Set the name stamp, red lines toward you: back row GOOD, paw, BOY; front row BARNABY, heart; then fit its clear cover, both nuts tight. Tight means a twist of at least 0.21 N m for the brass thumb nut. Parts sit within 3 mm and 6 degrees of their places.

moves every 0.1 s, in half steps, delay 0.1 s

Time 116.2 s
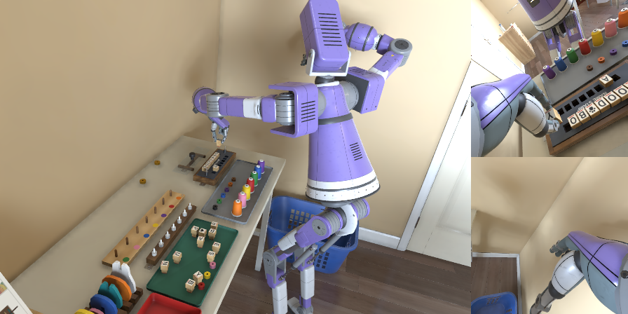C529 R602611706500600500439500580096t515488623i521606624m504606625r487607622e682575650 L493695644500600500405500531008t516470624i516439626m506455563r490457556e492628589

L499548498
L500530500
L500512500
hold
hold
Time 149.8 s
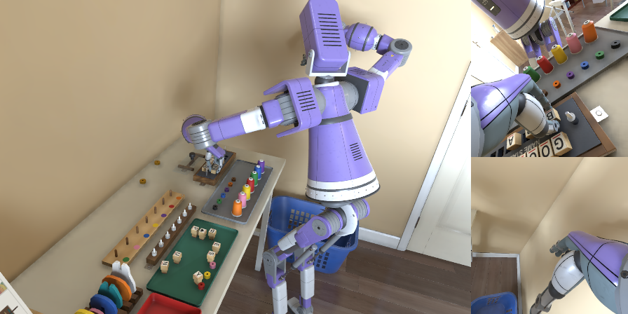C529 R602611706500600500439500580096t515488623i521606624m504606625r487607622e682575650 L491711600500600500405500531008t516471624i516440625m506455562r490457555e481640544

hold
Lt501491498i501509497
Lt500501500i500501500
Li500499500
Lt500501500i500498500
L502498499t500501500i500497500
L503496501t500502500i500497500
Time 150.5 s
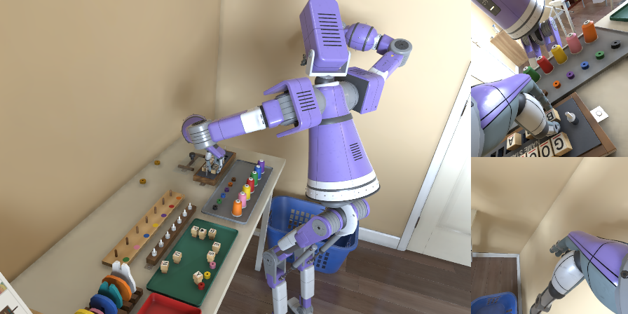C529 R602611706500600500439500580096t515488623i521606624m504606625r487607622e682575650 L491711600500600500405500531012t516473624i516438626m506455562r490457555e481640544

L504486500t500508500i500490500m500501504r500502504
L504472495500498500500t499510500i499489500m500501506r500501505
L497444479500486500500m500500506r500501506
L490424457500470500500t499502500m500500506r500501506
L482442420500446500500t500499500m500500505r500501505
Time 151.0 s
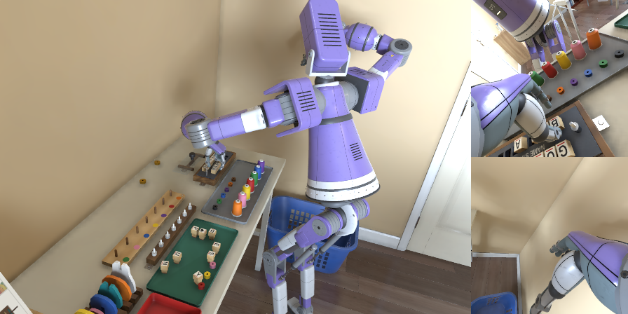C529 R602611706500600500439500580096t515488623i521606624m504606625r487607622e682575650 L491702598499600500403499525027t515483625i515426626m506456569r490458561e480637541

L476478391499428498500m500501505
L472498375501418497500r500500502
L473500376502416499500
L472500375500416500500
L473500376499418498500
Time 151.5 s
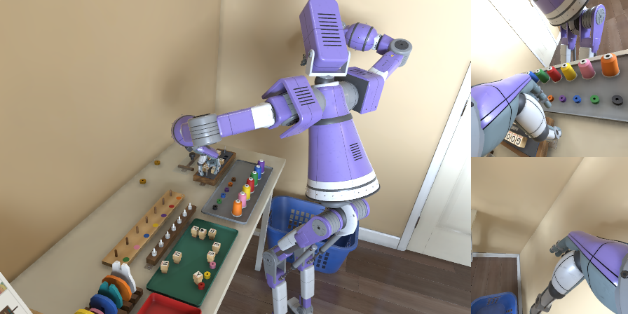C529 R602611706500600500439500580096t515488623i521606624m504606625r487607622e682575650 L485697569500600500408500460026t515482625i515425626m506457574r490459566e485618506

L471500373500416500500e562398428
L472502375500416500500e565420438
L472500375500416500500
L471500378500416500500
L470500376500416500500
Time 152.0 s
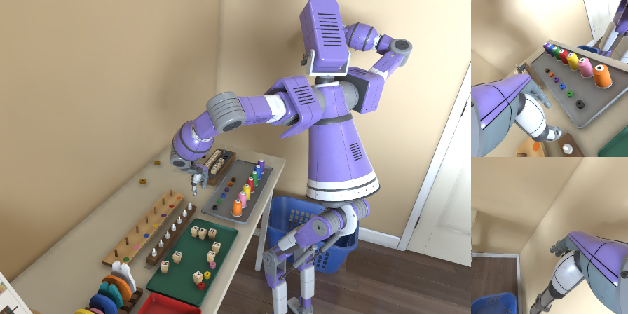C529 R602611706500600500439500580096t515488623i521606624m504606625r487607622e682575650 L478697537500600500461500408026t515482625i515425626m506457574r490459566e500594488

L473500376500416500500
L474500378500418500500e571496455
L473500374500416500500
L474502378500418500500
L473500376498416501500
